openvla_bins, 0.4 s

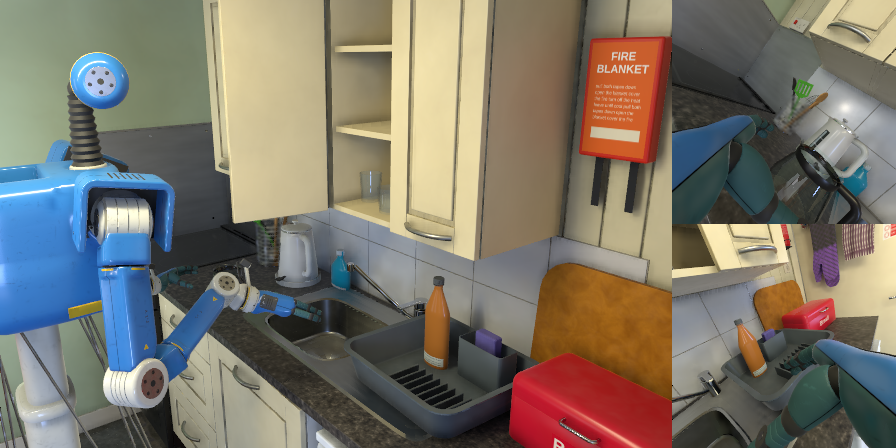R -95 225 1529, 48 32 82, 83 15 -54, 96, tips 15 -12 123, 21 106 124, 4 106 125. L -483 188 2022, 98 11 16, 13 27 -95, 96, tips 15 36 107, 21 -130 107, 4 -130 108. Base. Camera 1766, -2 -96 -28

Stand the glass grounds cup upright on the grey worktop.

128 128 127 128 128 128 255 128 128 128 128 128 128 128 128 128 160 110 77 125 121 153 254 128 128 128 128 128 128 128 128 128 128 128 128
